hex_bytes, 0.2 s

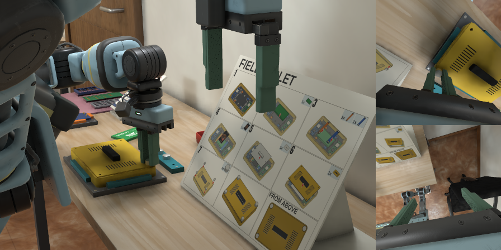R 52 182 696, 0 100 -1, 42 -1 -91, 110. L -99 472 1245, 0 100 0, -73 0 68, 16. Base. Camera 1283, -1 31 95, 100 3 0

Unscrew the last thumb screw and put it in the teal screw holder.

8008008008008008000008008008008048022CBEA2800800800
